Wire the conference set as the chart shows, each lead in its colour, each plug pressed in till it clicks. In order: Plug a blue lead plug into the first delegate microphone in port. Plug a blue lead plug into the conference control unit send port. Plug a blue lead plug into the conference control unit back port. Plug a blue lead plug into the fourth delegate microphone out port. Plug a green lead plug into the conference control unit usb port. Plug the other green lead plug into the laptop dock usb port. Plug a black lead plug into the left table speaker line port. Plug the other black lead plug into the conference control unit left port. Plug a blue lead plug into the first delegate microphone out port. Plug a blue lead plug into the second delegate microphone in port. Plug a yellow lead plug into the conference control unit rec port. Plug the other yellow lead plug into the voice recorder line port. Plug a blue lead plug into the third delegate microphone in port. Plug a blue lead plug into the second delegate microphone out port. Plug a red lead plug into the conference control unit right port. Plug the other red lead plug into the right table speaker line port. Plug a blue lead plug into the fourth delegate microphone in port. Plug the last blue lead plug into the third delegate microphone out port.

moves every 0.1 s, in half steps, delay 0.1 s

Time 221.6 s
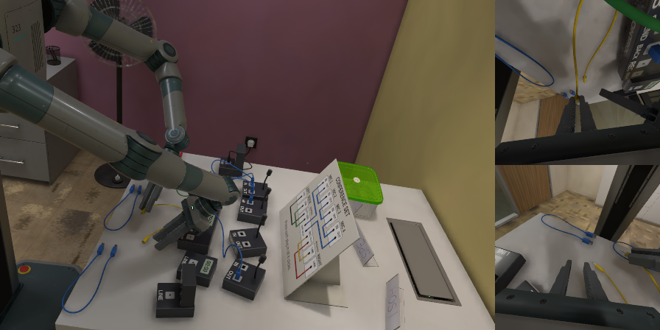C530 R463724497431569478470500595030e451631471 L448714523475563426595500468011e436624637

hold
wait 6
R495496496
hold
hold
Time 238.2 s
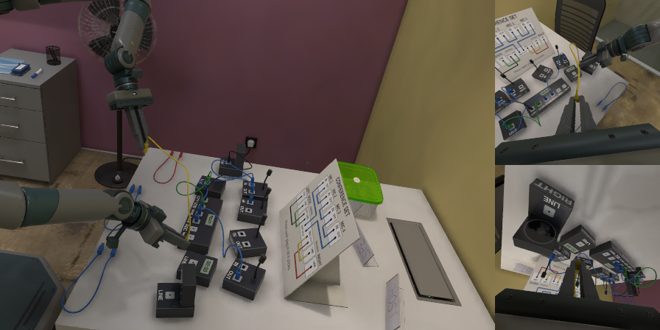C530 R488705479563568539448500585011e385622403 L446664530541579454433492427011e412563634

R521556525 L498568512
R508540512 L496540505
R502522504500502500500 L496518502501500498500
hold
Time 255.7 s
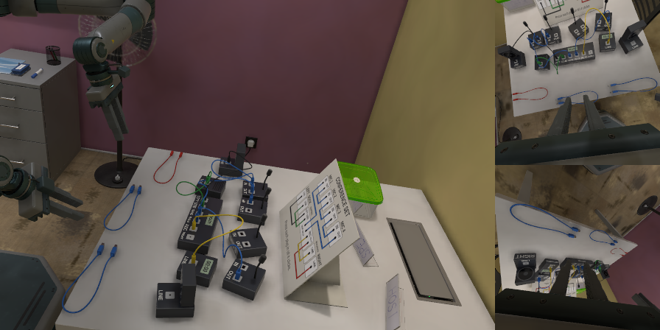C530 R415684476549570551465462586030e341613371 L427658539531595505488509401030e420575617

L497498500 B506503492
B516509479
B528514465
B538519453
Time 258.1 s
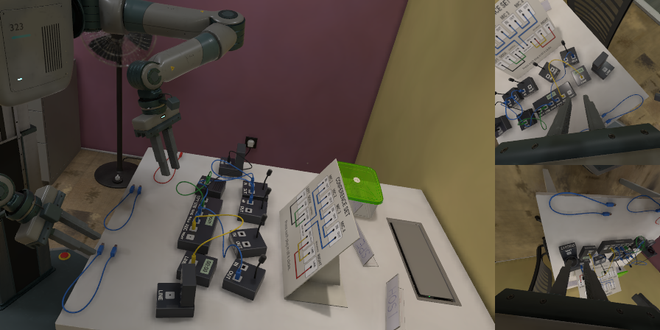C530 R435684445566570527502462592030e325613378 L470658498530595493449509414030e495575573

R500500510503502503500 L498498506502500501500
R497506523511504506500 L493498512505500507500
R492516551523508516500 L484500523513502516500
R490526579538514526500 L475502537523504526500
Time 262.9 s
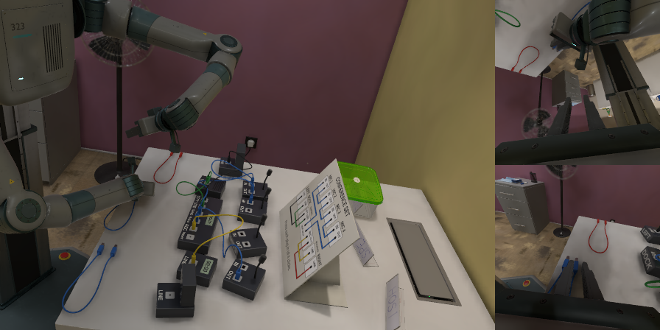C530 R434730575495557582600500506021e386672455 L432661552439558554433499426030e494599594

R497518507
hold
R498502499
R498500499500500500479
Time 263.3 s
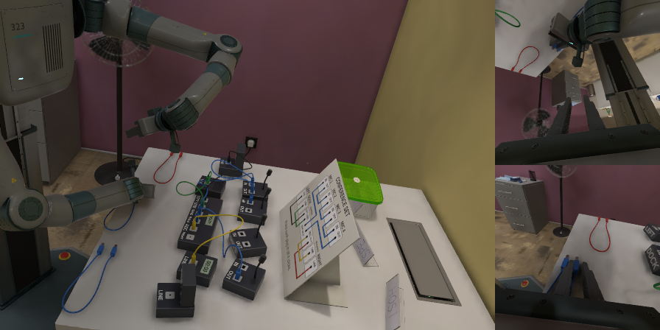C530 R434733577495557582600500506021e385673458 L432661552439558554433499426030e494599594

hold
hold
hold
hold
hold
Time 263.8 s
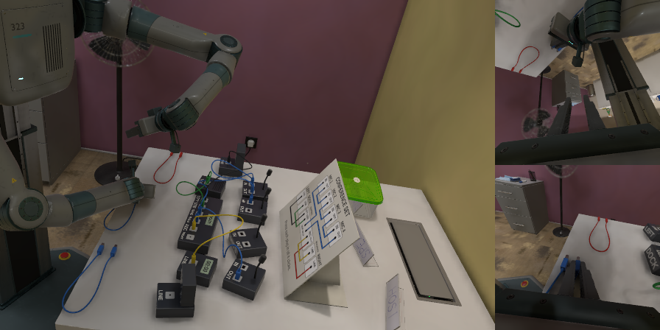C530 R434733577495557582600500506011e385673458 L432661552439558554433499426030e494599594

R497494497 L496498499
R499484494 L490498497
R506460479 L466492488500510497500
R518440458 L438490478497522497500
R537432427500502500500 L412496472495542496500e495508370
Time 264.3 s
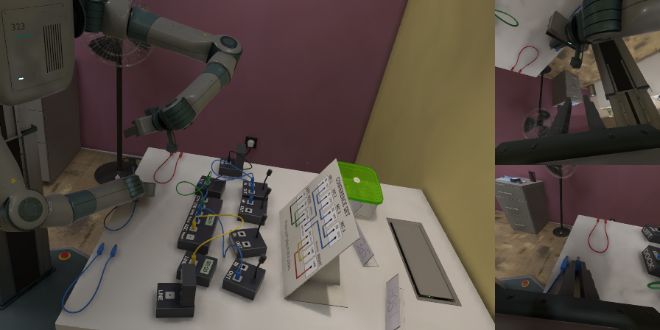C530 R435730575495558582600500506011e386672456 L429661552441558556431500428030e494599593

R554436402 L402514475495558496500e480524331
R573448392502504501500 L418546490498572496500
R585460396 L447578505498576499500e450548333
R585478414500504500500 L485608524500570500500e449550373
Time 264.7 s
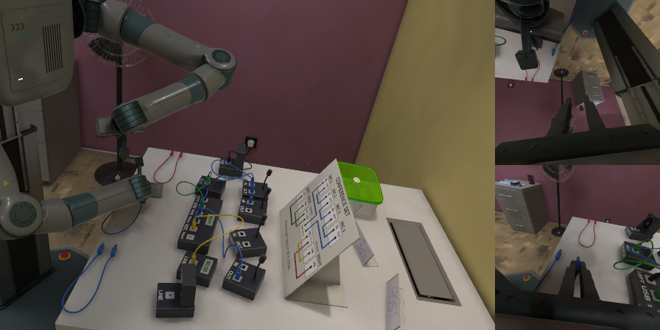C530 R446719558497558582600501504011e389667444 L414665548466560572410500457030e491603566

R580490434 L515624535503562500500e454556417
R569502453 L536632542503548500500e462568461
R561510467500502500500 L541634541503538500500
R550516479 L544634538503528500500
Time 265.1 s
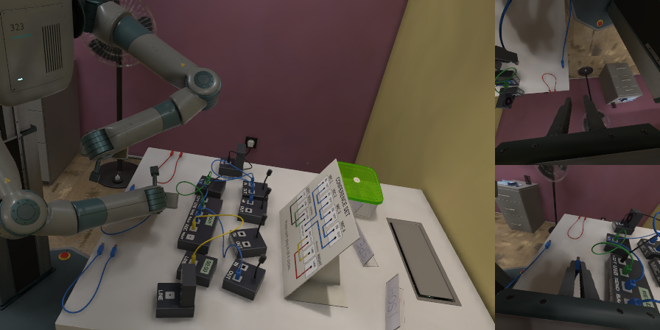C530 R460718546497557582600501503011e394662441 L416687554494558581400500492030e482614548

R541520487 L540634533501522498500
R533520491 L534628525500514500500
R524520496 L526616519498510499500e474566523
R516516500 L516594513
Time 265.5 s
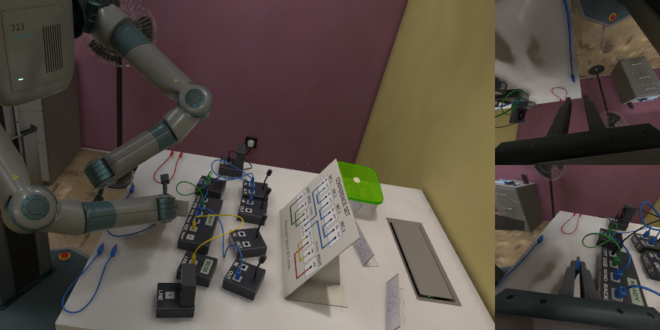C530 R467721544498557582600501502011e398661445 L424711559503556583400500504030e477627549

R510510500 L508572509
R504504501 L503544503
L500522500497500500500
R500500500 L498508499
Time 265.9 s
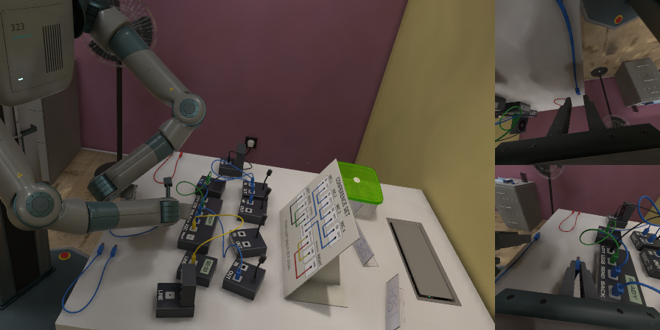C530 R469724544498557582600501502011e400661447 L425723561505556582400500506030e473636551

hold
hold
hold
hold
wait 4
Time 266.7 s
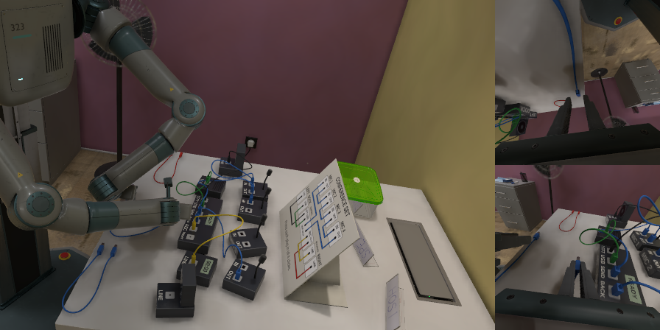C530 R469724544498557582600501502011e400661448 L425724561505557582400500506030e473636552

hold
L499498502
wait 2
L500498510500500500491
L499500520
L501504540500496500500
L500512557500492500500
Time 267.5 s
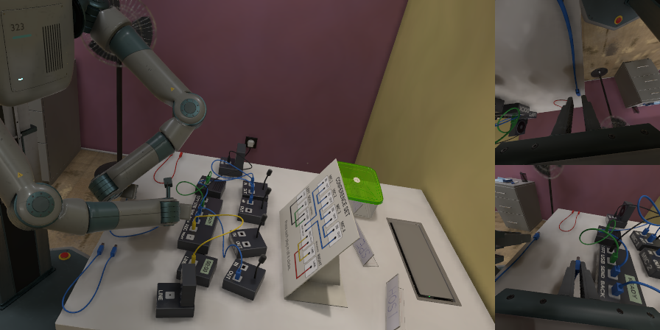C530 R469724544498557582600501502011e400661448 L426724563505557582400500506021e474636553

L501522568500488500500
L501534565500486500500
L500540551500488500500
L499540536500492500500
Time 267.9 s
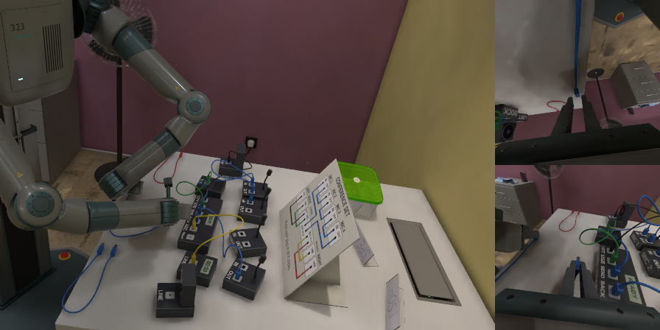C530 R469724544498557582600501502011e400661448 L426728574499557582400500499021e476638563

L496530520
L497518510
hold
L499502502
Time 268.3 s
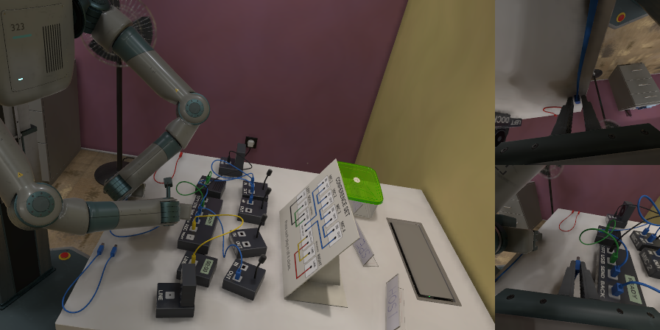C530 R469724544498557582600501502011e400661448 L426733577497557582400500496021e475641567

L499502502498500499479
hold
hold
hold
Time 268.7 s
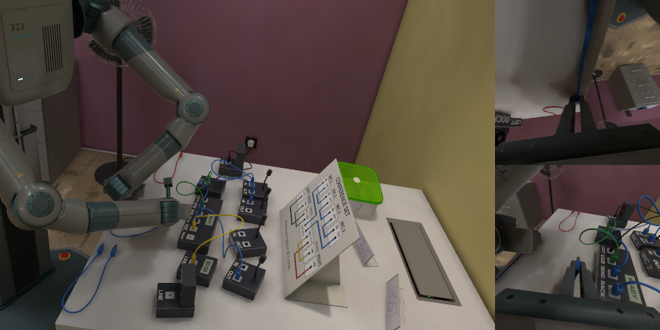C530 R469724544498557582600501502011e400661448 L426733577497557582400500496011e475641567

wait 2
R499490502 L499494502
R499478502 L499480502
R502452501 L502444501
R503424503 L504406498e536442503
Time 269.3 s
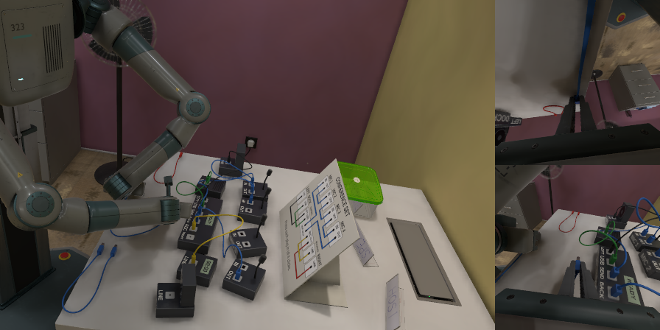C530 R469722544498557582600501502011e400660447 L426732578497558582400500496011e475640567

R506398502500502503500 L508370496e547420505
R509382502499504507500 L512348494e550406505
R516374500499510514500 L518338491e551398508
R518372500497518523500 L524334489e548390508
